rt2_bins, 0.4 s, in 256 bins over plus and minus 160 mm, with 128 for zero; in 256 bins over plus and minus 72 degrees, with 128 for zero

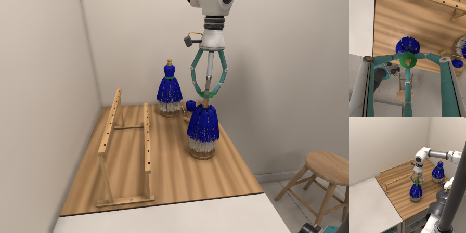R 353 -549 256, 2 0 -100, -72 -70 -1, 42, tips 0 -25 199, 23 15 199, -25 15 199. Base. Camera 825 -114 518, -53 -69 -49, -79 61 1

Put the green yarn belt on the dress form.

0 128 128 104 128 128 128 216 128 128 128 128 128 128 128 128 128 128 128 128
